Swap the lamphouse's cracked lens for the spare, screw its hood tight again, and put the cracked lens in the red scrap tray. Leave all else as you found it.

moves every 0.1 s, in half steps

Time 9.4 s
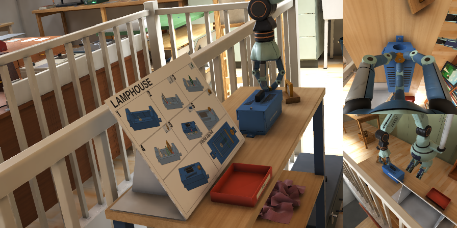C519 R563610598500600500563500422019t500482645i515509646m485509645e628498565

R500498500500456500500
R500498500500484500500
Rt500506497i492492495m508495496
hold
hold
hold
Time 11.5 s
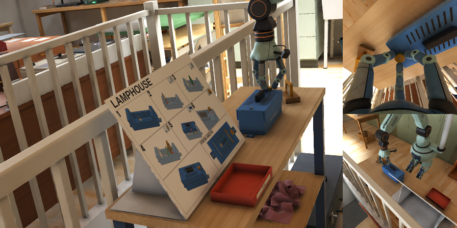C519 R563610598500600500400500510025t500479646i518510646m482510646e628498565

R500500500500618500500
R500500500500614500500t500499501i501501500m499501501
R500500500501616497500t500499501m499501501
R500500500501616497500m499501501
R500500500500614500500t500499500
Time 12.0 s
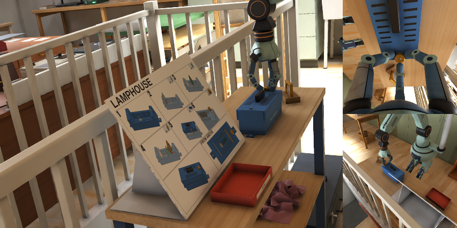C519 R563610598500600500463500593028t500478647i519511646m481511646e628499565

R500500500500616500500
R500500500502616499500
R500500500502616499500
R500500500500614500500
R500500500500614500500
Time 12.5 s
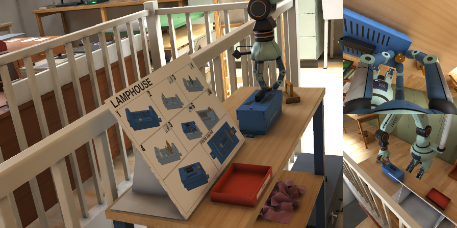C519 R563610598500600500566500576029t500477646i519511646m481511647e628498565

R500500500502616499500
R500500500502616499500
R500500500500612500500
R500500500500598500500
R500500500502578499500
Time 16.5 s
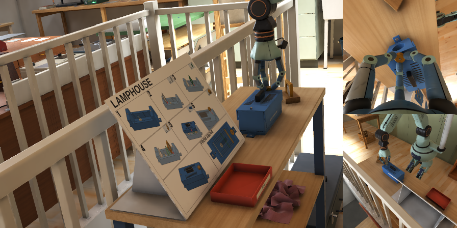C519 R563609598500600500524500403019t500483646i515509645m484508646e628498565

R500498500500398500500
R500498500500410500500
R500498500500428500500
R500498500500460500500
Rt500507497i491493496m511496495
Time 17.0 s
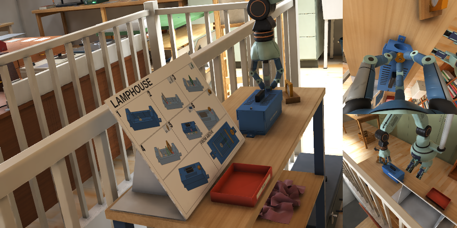C519 R563609598500600500577500436019t500483646i515509645m484509646e628498565

R500498500500498500500t500506497i493495497m509497496
hold
Rt500504498i494496497m506497497
R500500500500504500500t500501499i498498499m502499499
R500500500500514500500t500499500i501500500m499500500
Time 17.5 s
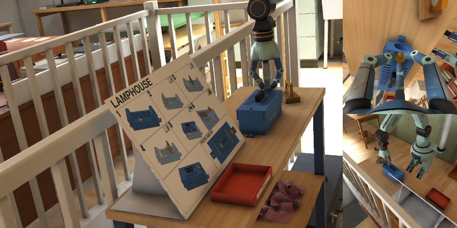C519 R563609598500600500575500434021t500482646i516509646m484509646e628499565

R500500500500538500500t500497500i503502500m497501500
R500500500500564500500m498501500
R500500500500590500500
R500500500500608500500t500499500m499501500
R500500500502614499500t500499500m499501500
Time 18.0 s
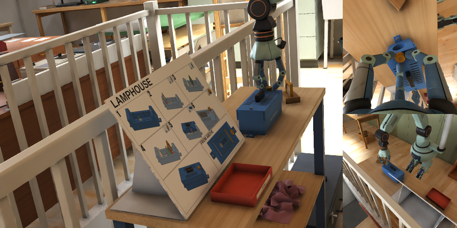C519 R563609598500600500509500400027t500479646i519511646m482511646e628498565

R500500500501618497500t500498501
R500500500500616500500i501500500
R500500500500616500500m499500500
R500500500499616498500
R500500500501618497500
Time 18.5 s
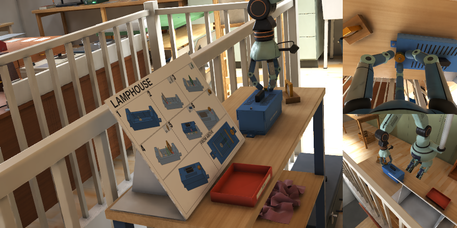C519 R563609598500600500416500446029t500477647i520511646m480511646e628498565

R500500500502618499500
R500500500500616500500
R500500500500616500500
R500502500502614499500
R500500500502616499500
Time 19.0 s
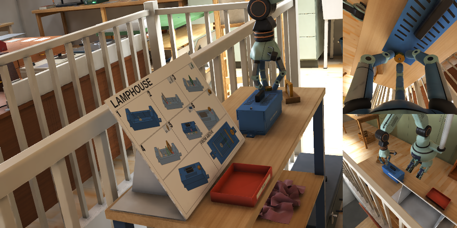C519 R563609598500600501414500550029t500477647i520511646m480511646e628498564

R500500500500616500500
R500500500500616500500
R500500500500616500500
R500500500500614500500
R500500500500616500500
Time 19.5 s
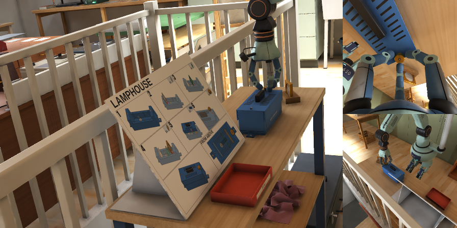C519 R563609598500600500505500600029t500477647i520511646m480511646e628498565

R500500500500616500500
R500500500501616497500
R502500499501616497500
R500500500502616499500
R500500500500614500500
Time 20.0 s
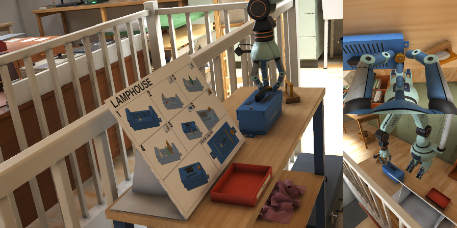C519 R563609598500600500591500541029t500477647i520511646m480511646e628498565

R500500500500612500500
R500500500502598499500
R500500500502578499500
R500500500500546500500
hold
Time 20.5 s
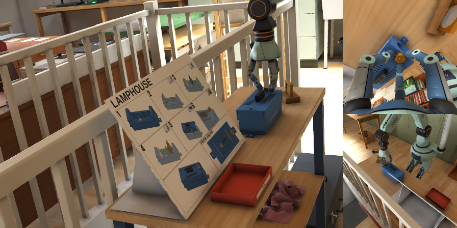C519 R563609598500600500596500473029t500477647i520511646m480511646e628498565

hold
hold
R500500500500496500500t500505500i496498500m504498500
R500500500500492500500
R500500500500486500500t500505500m504498500
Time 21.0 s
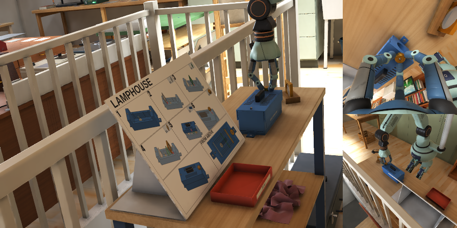C519 R563609598500600500597500477023t500481647i517510646m483510647e628498565

R500500500500478500500t500503500i496498500m504498500
R500500500500460500500t500503498i497498498m504498498
R500502500500440500500t500507496i493495496m509496495
R500502500500418500500t500508496i492494495m511495494
R500500500500400500500i491494495
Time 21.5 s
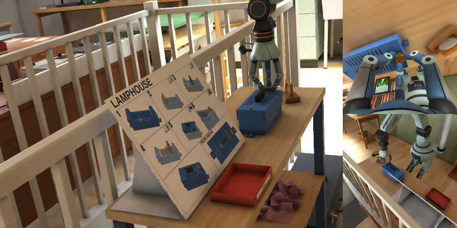C519 R563610598500600500595500532020t500483646i515509646m484509646e627499565

R500498500498396501500t500509496i490493495m512494494
R500498500498394501500t500510495i489493494m513494493
R500500500499394503500
R500498500499392503500
R500498500500394500500i490492494
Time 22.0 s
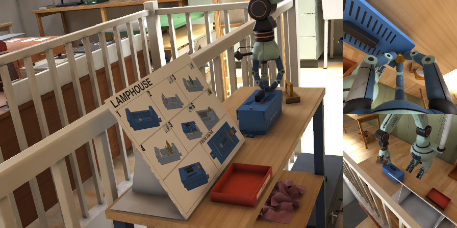C519 R563610598500600500523500597019t500483646i515509645m484509646e628498565

R500498500500394500500
R500498500498394501500
R500498500498392501500
R498498501500392500500
R498498501500394500500
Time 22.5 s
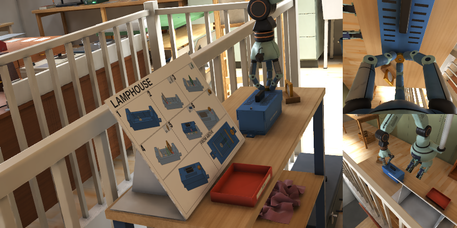C519 R563610598500600500430500572019t500483646i515509645m484508646e628498564

R500498500498394501500
R500498500498394501500
R498498501499392503500
R498498501501392502500
R500498500500394500500
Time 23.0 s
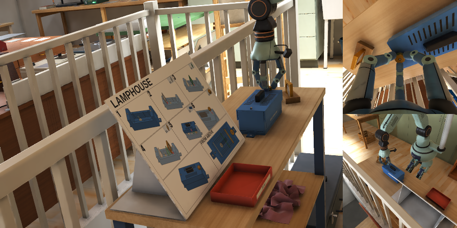C519 R563609598500600500402500480019t500482646i516508645m485508645e628498565

R500498500500396500500
R500498500498394501500
R500498500500392500500
R500498500500392500500
R499498498498394501500
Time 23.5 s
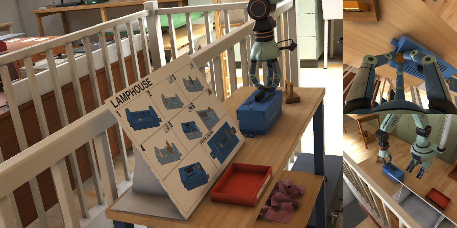C519 R563609598500600500465500406019t500483646i516508645m485509645e628498565

R500498500498394501500
R500498500501394502500
R500498500501394502500
R500498500498396501500t500510496i488494494m511493494
R500498500498410501500
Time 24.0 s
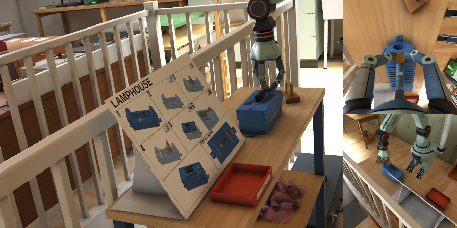C519 R563609598500600500558500419019t500483646i515509645m485508645e628498565

R500498500500428500500
R500498500500458500500
hold
Rt500508496i491493495m510495495
Rt500506497i493494496m508496496
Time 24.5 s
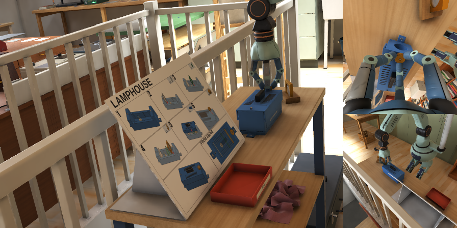C519 R563609598500600500577500436019t500483646i515509645m484508646e628499565

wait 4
R500496500
hold
R500498500
Rt500508497i491494496m510496496
R500498500500502500500t500504499i496497498m505498498
R500498500500506500500t500499500i500499500m500499500
R500498500500524500500t500498500i502501500m498501500
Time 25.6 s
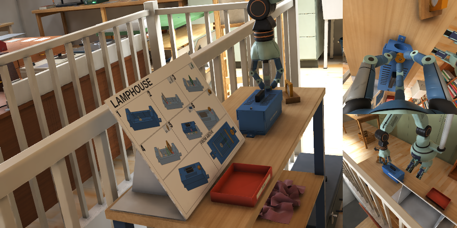C519 R563609598500600500576500434021t500482646i516509646m484509646e628498565

R500498500500552500500t500497500m498501500
R500498500502578499500
R500500500502600499500
R499502498500612500500
R500500500500614500500
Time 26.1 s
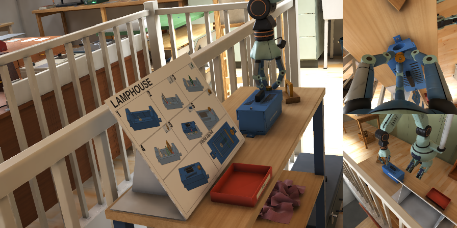C519 R563609598500600500520500402025t500479646i518510646m482510646e628498564

R500500500499616498500
R500500500499616498500
R500500500502616499500t500499500
R500500500502616499500i501501500m499501500
R502500499500614500500t500499500
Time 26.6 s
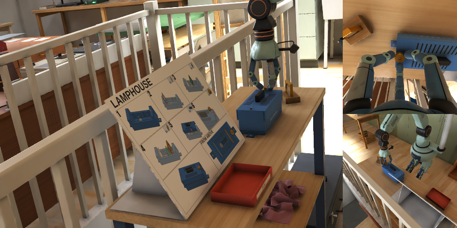C519 R563609598500600500415500447026t500479646i518510646m482510646e628498564

R500500500499614498500t500499500
R500500500499614498500
R500500500502616499500
R500500500502616499500
R500500500500616500500i501500500
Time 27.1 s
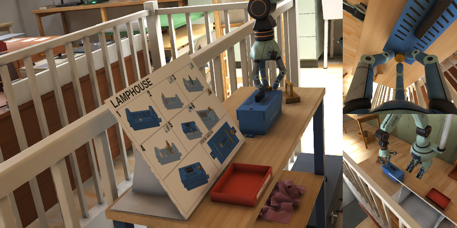C519 R563609598500600500414500551028t500478646i519511646m481511646e628498564

R500500500500614500500
R500500500500616500500
R500500500500616500500
R500500500502616499500
R500500500502616499500
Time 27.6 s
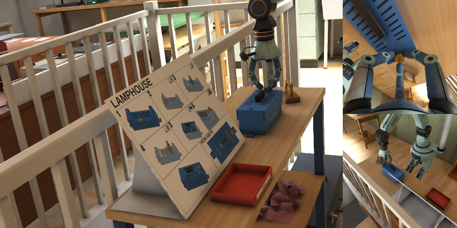C519 R563609598500600500494500600029t500478646i520511646m481511646e628498564

R500500500500616500500
R500500500500614500500
R500500500499614498500
R500500500501616497500
R500500500502618499500
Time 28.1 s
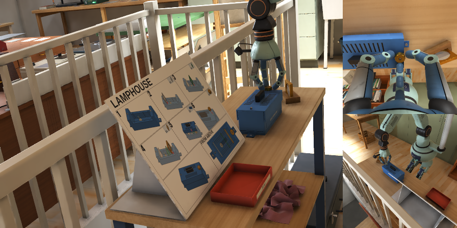C519 R563609598500600500591500541029t500478646i520511646m481511646e628498565

R500500500502608499500
R500500500500590500500
R500500500500562500500
R500500500500530500500
hold
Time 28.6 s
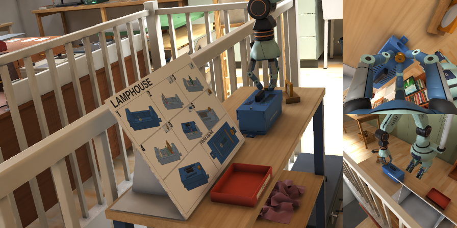C519 R563609598500600500596500473029t500478646i520511646m481511646e628498564

hold
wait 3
R500502500
hold
hold
hold
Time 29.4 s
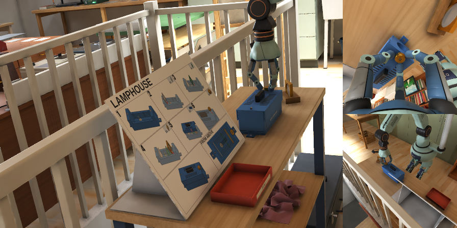C519 R563609598500600500596500473029t500478646i520511646m481511646e628498565

R500500500500496500500t500505500i497498500m504498500
R500500500500492500500
R500500500500486500500t500505500
R500500500500480500500t500501500i497498500m503498500
R500500500500460500500i499500501m501500500
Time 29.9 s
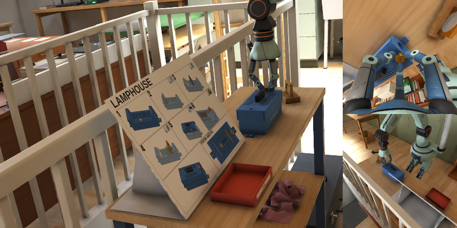C519 R563609598500600500599500487022t500481647i517510646m483509647e628498565

R500500500500438500500t500505498i495498498m506497497
R500500500500418500500t500509496i491494495m511495494
R500500500498402501500t500512494i488492492m515493492
R500500500499394503500t500511495i489492493m514493493
R501498502499394503500
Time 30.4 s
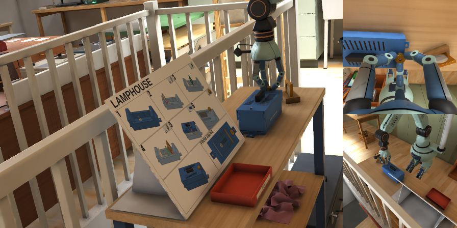C519 R563609598500600500575500566019t500483646i515509645m484509646e628498565

R501498502500394500500i489492494
R500498500500392500500
R500498500498394501500
R500498500498394501500
R498498501501392502500
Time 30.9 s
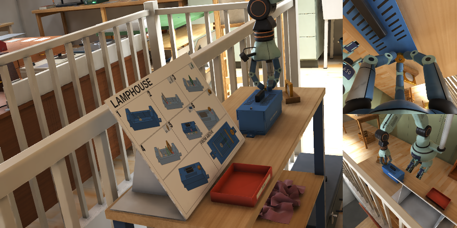C519 R563609598500600500484500599019t500483646i516509645m485508646e628498565

R498498501501394502500
R500498500498394501500
R498498501498394501500
R498498501500394500500
R500498500500392500500
